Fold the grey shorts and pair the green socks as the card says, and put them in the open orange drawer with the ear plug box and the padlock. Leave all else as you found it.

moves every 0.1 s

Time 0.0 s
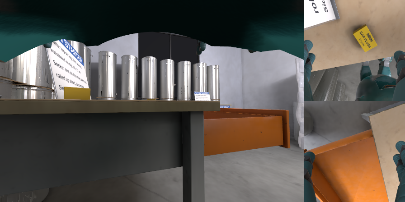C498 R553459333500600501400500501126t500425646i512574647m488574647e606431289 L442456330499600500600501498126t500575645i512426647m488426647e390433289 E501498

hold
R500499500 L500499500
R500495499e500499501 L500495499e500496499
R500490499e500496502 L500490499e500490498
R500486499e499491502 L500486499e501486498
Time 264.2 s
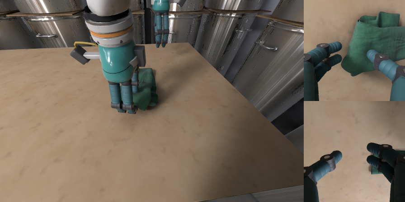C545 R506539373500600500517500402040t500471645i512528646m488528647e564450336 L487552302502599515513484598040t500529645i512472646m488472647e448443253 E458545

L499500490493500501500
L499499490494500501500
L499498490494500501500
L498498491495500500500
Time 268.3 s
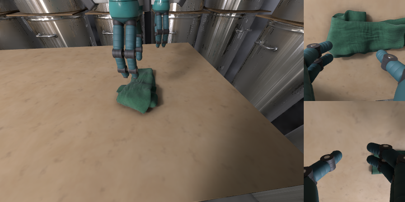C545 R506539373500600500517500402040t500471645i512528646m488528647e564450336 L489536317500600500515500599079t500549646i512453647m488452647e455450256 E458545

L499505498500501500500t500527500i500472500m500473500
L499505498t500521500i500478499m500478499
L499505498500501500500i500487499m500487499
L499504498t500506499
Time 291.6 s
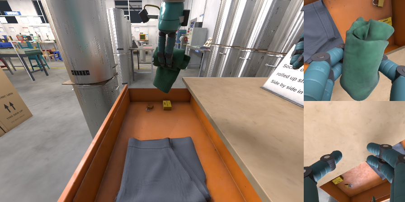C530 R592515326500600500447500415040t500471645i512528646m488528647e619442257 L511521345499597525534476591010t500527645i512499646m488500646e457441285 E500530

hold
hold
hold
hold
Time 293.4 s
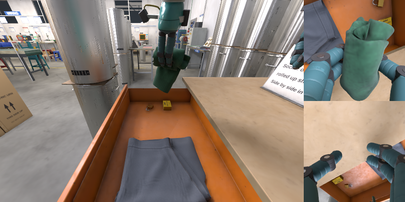C530 R592515326500600500447500415040t500471645i512528646m488528647e619442257 L511521345499597525535477591010t500527645i512499646m488500646e457441285 E500530

R500514500e506519505 L500515500e495513510
R501523500498500500500e511531506 L500525500498500500500e491520517
R500526501e513537506 L500527501e489522520
R500526500e513539504 L500526500e489524519
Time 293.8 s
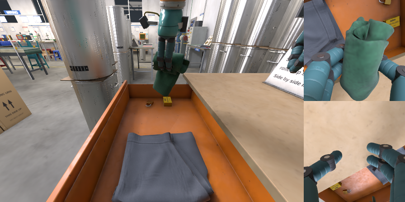C531 R592518326500600497447497415040t500471645i512528646m488528647e623445260 L511524345499597523535479591010t500527644i512499646m488500646e454440291 E500530

R500519500e510533502 L500519500e490520514
R500515499e507526501 L500513500500499500500e493517511
R500517499e506529502 L500517499e493520511
R500519500e507533501 L500519500e492524511
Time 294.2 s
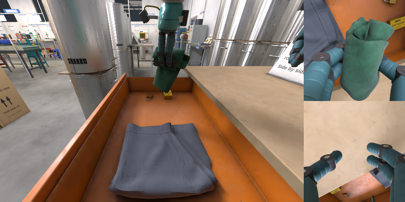C530 R592514327500600498447498415040t500471645i512528646m488528647e627447262 L511521346499597523534479592010t500527644i512499646m488500646e451437298 E500530

R501518501e506532501 L500517501501500500500e491524509
R500517501501500500500e505530501 L500516500e492524508
R500518500e504530500 L500517500e493525508
R500519499e504530501 L500519500e493527507
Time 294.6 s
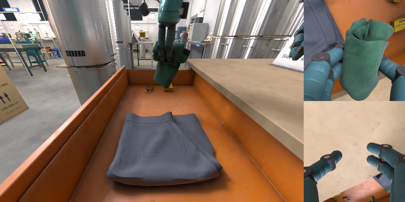C530 R592511329500600498447499415040t500471645i512528646m488528647e629449264 L511517348499597524535478591010t500527644i512499646m488500646e447436304 E500530

R500517500501500500500e504530501 L500517501501500500500e493527507
R500515500e503527501 L500515500e494527507
R500510500e502525501 L499510500e493524506
Re501518502 L499504500501499500500e495518504
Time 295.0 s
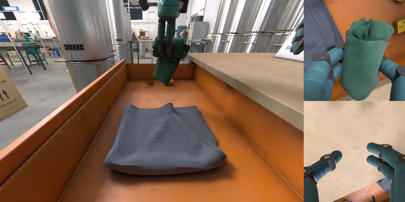C530 R592507330500600499447499415040t500471645i512528646m488528647e630452265 L511513349499597525535477591010t500527644i512499646m488500646e444439308 E500530

R500501500500500499500 Le498508502
L501499500500500500500
hold
hold
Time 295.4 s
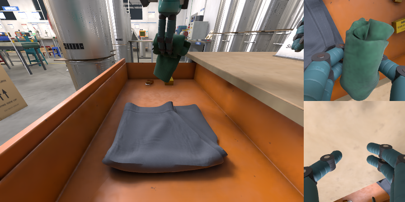C530 R593507330501600500447500415040t500471645i512528646m488528647e630453266 L511512349499597525534476591010t500527644i512499646m488500646e443440308 E500530

hold
hold
hold
E500490
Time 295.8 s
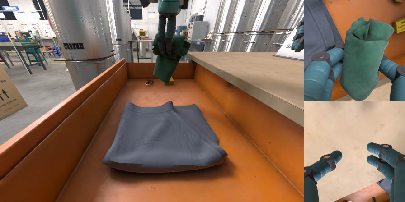C530 R592507330501600500447500415040t500471645i512528646m488528647e630453266 L511512349499597525534477591010t500527644i512499646m488500646e443440308 E500530

E500467
R500500500 E500442
E500431
E500442
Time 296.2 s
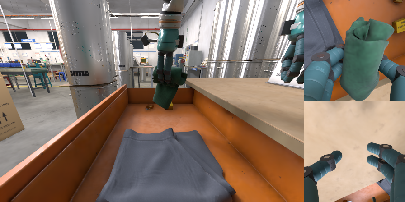C517 R593511330501600499447500415040t500471645i512528646m488528647e630458266 L511517349499597525535477591010t500527644i512499646m488500646e443445308 E500517

hold
hold
hold
hold
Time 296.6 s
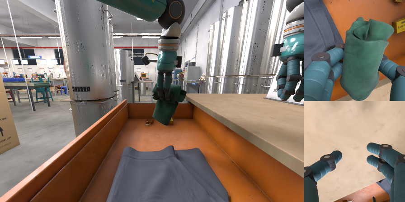C512 R593513330501600499447500415040t500471645i512528646m488528647e630459266 L511519349499597525535477591010t500527644i512499646m488500646e444447308 E500512

hold
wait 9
L499503501499499500500
L498506502498498499500
L498510503497497499500
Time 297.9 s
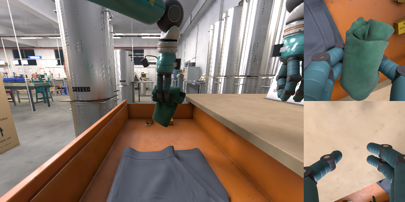C512 R593513330501600499447500415040t500471645i512528646m488528647e630460266 L511521350499597523533478592010t500527644i512499646m488500646e443448309 E500512

L497511504497496499500
L497512504497496499500
L497512505496496499500
L498512505496496499500
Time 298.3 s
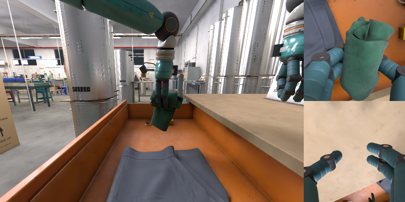C512 R593513330501600499447500415040t500471645i512528646m488528647e630460266 L510526352499598518527483595010t500527644i512499646m488500646e444452310 E500512

L497513504496496499500
L497512504497496499500
L497512505497496499500
L497512504496496499500
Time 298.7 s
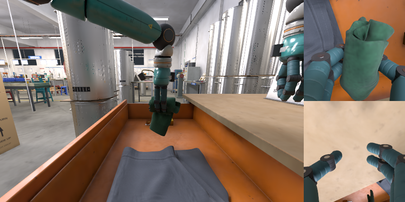C512 R593513330501600499447500415040t500471645i512528646m488528647e630460266 L508531354500599513521488597010t500527644i512499646m488500646e445457311 E500512

L497512504496496499500
L497512504497496498500
L497512505497496498500
L498512505498497499500
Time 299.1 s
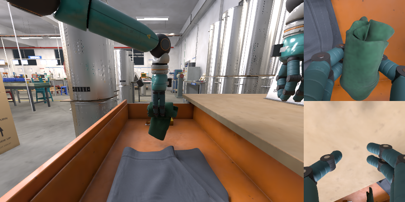C512 R593513330501600499447500415040t500471645i512528646m488528647e630460266 L507537355501600507515492599010t500527644i512499646m488500646e445461311 E500512

L499512505499498500500
L499511505
L498512505500499500500
L498511506
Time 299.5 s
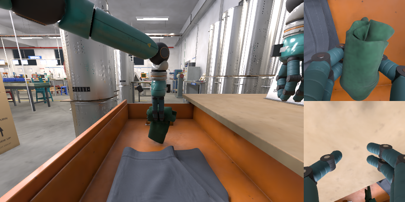C512 R593513330501600499447500415040t500471645i512528646m488528647e630460266 L507542358501600507514493599010t500527644i512499646m488500646e447465311 E500512

L498510507501499500500
L498509508501498500500
L498509509501499500500
L498508511502499500500
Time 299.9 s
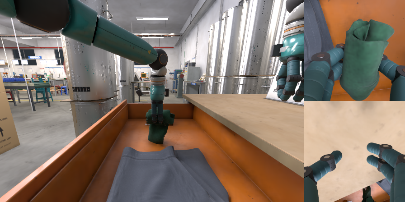C512 R593513330501600499447500415040t500471645i512528646m488528647e630460266 L506546361501600509513491599010t500527644i512499646m488500646e448468311 E500512

L498507511502499500500
L498507510502499500500
L498508510502499500500
L498508510503499500500
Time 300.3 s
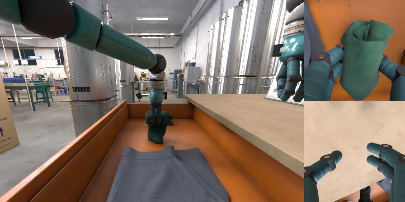C512 R593513330501600499447500415040t500471645i512528646m488528647e630460266 L505549366501599512511488599010t500527644i512499646m488500646e450471311 E500512

L498507510503499499500
L498507510503499499500
L498508509503499500500
L498509509503499500500
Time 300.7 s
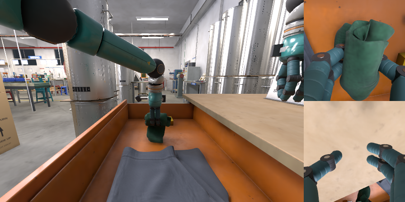C512 R593513330501600499447500415040t500471645i512528646m488528647e630460266 L504552371502599516510484598010t500527644i512499646m488500646e452474311 E500512

L498508510503499500500
L498508510503500500500
L498508510504500499500
L498508509504500499500
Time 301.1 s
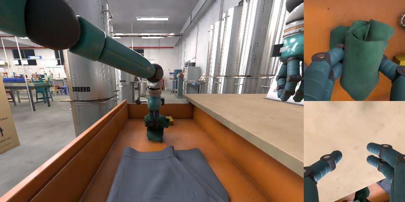C512 R593513330501600499447500415040t500471645i512528646m488528647e630460266 L503556375502598521510479597010t500527644i512499646m488500646e453477311 E500512

L498508510504499500500
L498508510503499500500
L498508510503500500500
L498508509504500500500
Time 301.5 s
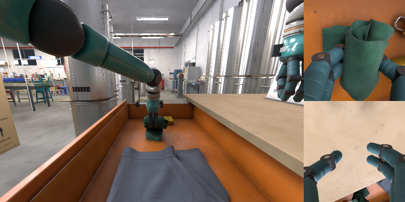C512 R593513330501600499447500415040t500471645i512528646m488528647e630460266 L503560379502597526509474596010t500527644i512499646m488500646e455480310 E500512

L498508509504500500500
L498508510505500499500
L499508510505500499500
L499507508504500500500
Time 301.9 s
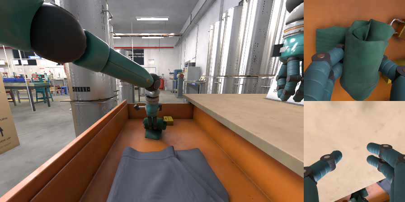C512 R593513330501600499447500415040t500471645i512528646m488528647e630460266 L502563384503595532509468594010t500527644i512499645m488500646e456483309 E500512

L499504505503500500500
L499502502
hold
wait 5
Lt500487497i500508496m500510495
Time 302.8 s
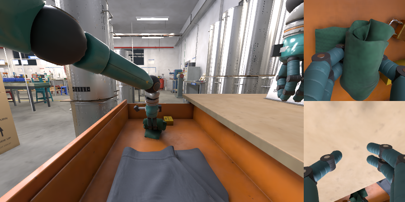C512 R593513330501600499447500415040t500471645i512528646m488528647e630460266 L502564385503594534509466594010t500527644i512499645m488500646e456484309 E500512

L500499499t500498500i500492501m500493501
L500499498499500500500t500516502i500469504m500470504
L500499498498500500500t500527500i500455502m500449500
L500499497t500528499i500462500m500454498
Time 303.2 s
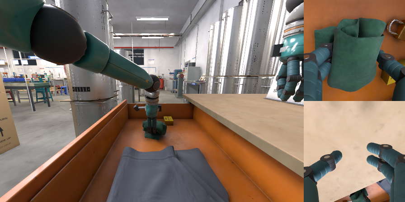C512 R593513330501600499447500415040t500471645i512528646m488528647e630460266 L502563384503595532509468594063t500546646i512466649m488465650e456484309 E500512

L500499497499499500500t500516499i500472497m500471497
L500499498498499500500t500505500
L500500498498500500500
L500500498498500500500
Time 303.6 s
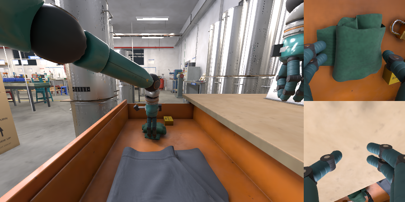C512 R593513330501600499447500415040t500471645i512528646m488528647e630460266 L501563383503595530509470595092t500555646i512447646m488446647e456484309 E500512

L500499498i500499500
L500499498499500500500
L499499499498500500500
L500499498
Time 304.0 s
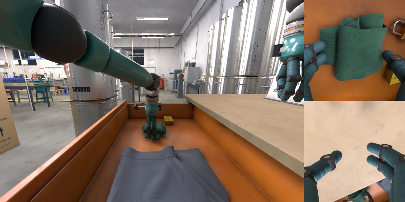C512 R593513330501600499447500415040t500471645i512528646m488528647e630460266 L501563382503596528508472596092t500555646i512446646m488446647e457484309 E500512

L500500498498500500500
L499499499
L500499498499500500500
L500499499498500501500
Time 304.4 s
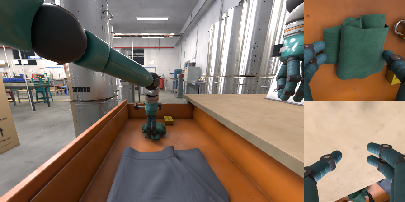C512 R593513330501600499447500415040t500471645i512528646m488528647e630460266 L501562381503597526508474596092t500555646i512446646m488446647e457483309 E500512

L500499499
L500500498498500500500
L500499498
L500500498499500500500
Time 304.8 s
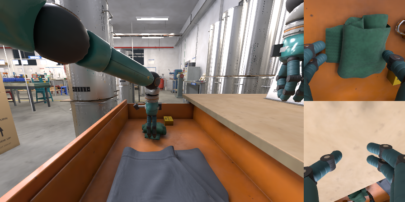C512 R593513330501600499447500415040t500471645i512528646m488528647e630460266 L501562380502597523509477597092t500555646i512446646m488446647e458484309 E500512

hold
hold
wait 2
L500499498499501500500
L500498497498501500500
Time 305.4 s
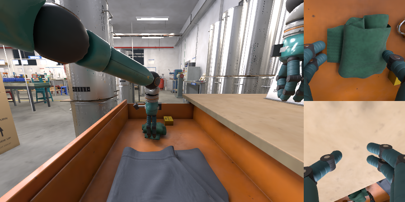C512 R593513330501600499447500415040t500471645i512528646m488528647e630460266 L501562380502598522510478597092t500555646i512446647m488446647e458484309 E500512

L500498496498501500500
L500498495498501500500
L499498494497500500500
L499498494497500501500
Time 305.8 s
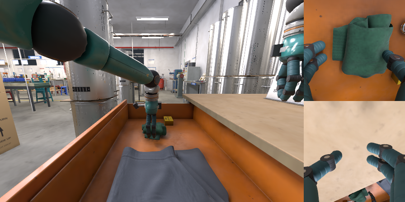C512 R593513330501600499447500415040t500471645i512528646m488528647e630460266 L501561377502598518510482598092t500555646i512446647m488446647e457483309 E500512

L500498494497501501500
L500498494497501500500
L499498494498501500500
L499498494498501500500
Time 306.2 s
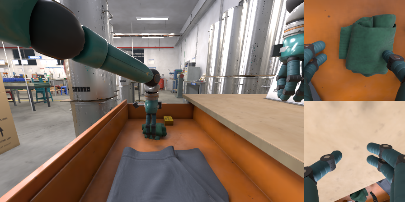C512 R593513330501600499447500415040t500471645i512528646m488528647e630460266 L501560375502599515512485598092t500555646i512446647m488446647e455482310 E500512

L499498494
L500498494498500500500
L500498494
L500499493498501501500
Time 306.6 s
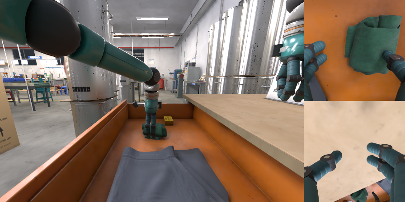C512 R593513330501600499447500415040t500471645i512528646m488528647e630460266 L501559372502599512512487598092t500555646i512446647m488446647e453480310 E500512

L499499494498501501500
L499499494498500500500
L499498494498500500500
L500498494
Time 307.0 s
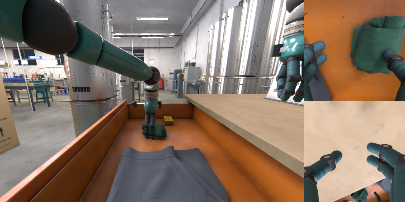C512 R593513330501600499447500415040t500471645i512528646m488528647e630460266 L500559369501600510513490599092t500555646i512446647m488446647e451479311 E500512

L500499495499501500500
L499500497
L499500498499500500500
hold
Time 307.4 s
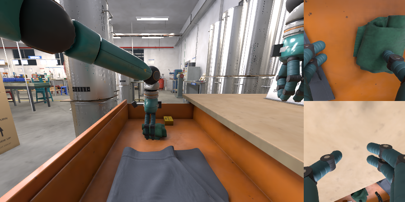C512 R593513330501600499447500415040t500471645i512528646m488528647e630460266 L500558368501600508513491599092t500555646i512446647m488446647e450479311 E500512

hold
hold
L501494499
L501487498
L500480499
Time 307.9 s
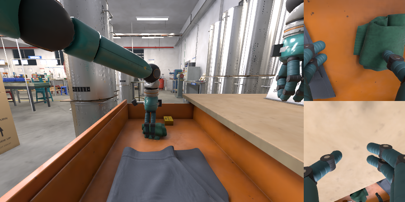C512 R593513330501600499447500415040t500471645i512528646m488528647e630460266 L500556367501600508513492599092t500555646i512446647m488446647e449477311 E500512

L500475499501499500500
L500473501502499500500
L501473502502500500500
L500473503502500499500
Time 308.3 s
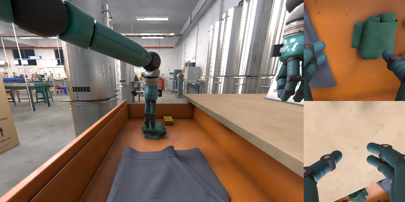C512 R593513330501600499447500415040t500471645i512528646m488528647e630460266 L500545368501599511513489599092t500555646i512446647m488446647e446470312 E500512

L500473502502500499500
L499474502502500500500
L500474503502500500500
L500474503502500500500
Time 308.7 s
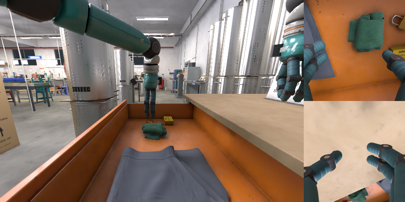C512 R593513330501600499447500415040t500471645i512528646m488528647e630460266 L500533369502599514513486598092t500555646i512446647m488446647e444463311 E500512

L500474502502500500500
L500480502502500500500
L500486502
L500494501e500493498
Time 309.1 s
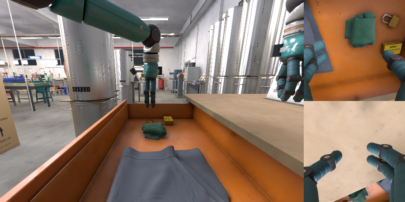C512 R593513330501600499447500415040t500471645i512528646m488528647e630460266 L500524370502599517513483598092t500555646i512446647m488446647e443458311 E500512

L500498500
hold
hold
L500500500
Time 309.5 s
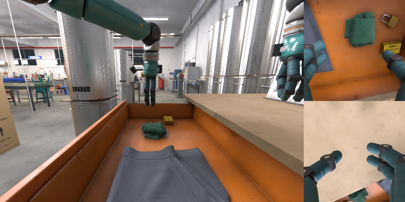C512 R593513330501600499447500415040t500471645i512528646m488528647e630459266 L500523370502599517512483598092t500555646i512446647m488446647e444456311 E500512

R500496500501500500500e501501499 L500495500e499498499
R500488500e501497499 L500488501501500500500e499493498
R500481500e500490500 L500480501e499487496
R500475501501500500500e499486500 L500475500e502481495
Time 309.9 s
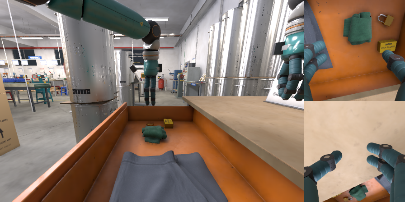C512 R593512329500600501447501415040t500471645i512528646m488528647e630463265 L500522369502598518512482598092t500555646i512446647m488446647e443459309 E500512

R500473501e499485500 L499473500500500500500e502479495
R500477500e498486500 L500476500e502482495
R500481499e499486499 L500481500501500500500e502485496
R500484500e499486499 L500484500e503485495
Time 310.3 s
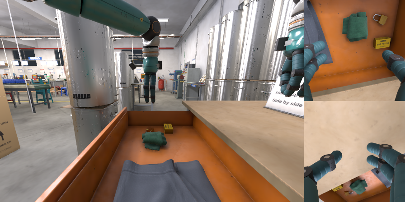C512 R593510328500600501447501415040t500471645i512528646m488528647e630465264 L500520368502598519513481597092t500555646i512446647m488446647e444459306 E500512

R500482500501500500500e498484498 L500482500e505483494
R500481500e498483498 L500480500e506482493
R500482500e497484498 L500482499e507484493
R500482500e497484498 L500482499e508484491
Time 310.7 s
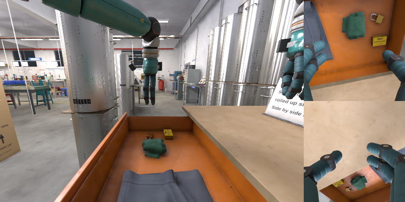C512 R593511327500600502447502415040t500471645i512528646m488528647e629467262 L500521367502598519513481597092t500555646i512446647m488446647e447461302 E500512

R500481500e496483497 L500481500e511483489
R500482500e495482497 L500482500e513484487
R500483500e495483497 L500484499e517486486
R500485500e493485497 L500486499e523489483
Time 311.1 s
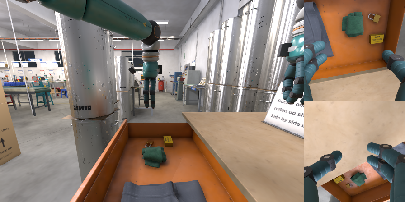C512 R593515326500600502447502415040t500471645i512528646m488528647e627471259 L500524366502598519513481597092t500555646i512446647m488446647e453465296 E500512

R500491500499500500500e492487497 L500492499499500500500e538497476
R500499500498500500500e491492498 L500496499e546503474
R500505500498500500500e495499500 L500500499e527504485
R500506500 Le506503497
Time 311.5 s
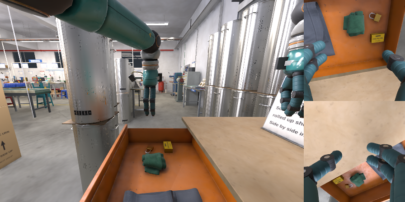C512 R593523326500600499447500415040t500471645i512528646m488528647e623476259 L500531365502598518513482598092t500555646i512446647m488446647e468473286 E500512

Le499500502
Le499497500
hold
E500506
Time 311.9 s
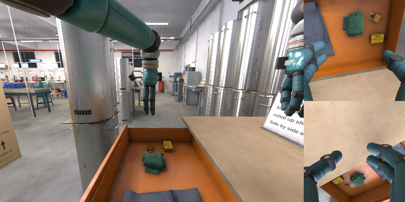C512 R593522326500600500447500415040t500471645i512528646m488528647e624476259 L500530365502598518513482597092t500555646i512446647m488446647e468473287 E500512

E500527
E500559
E500588
E500604
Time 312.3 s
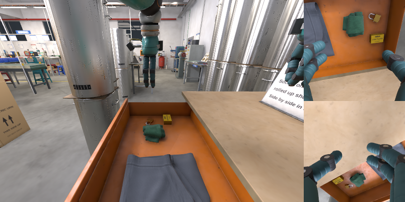C527 R592517326500600500447500415040t500471645i512528646m488528647e624470258 L500524365502598518513482598092t500555646i512446647m488446647e468467286 E500527

E500598
E500573
hold
hold
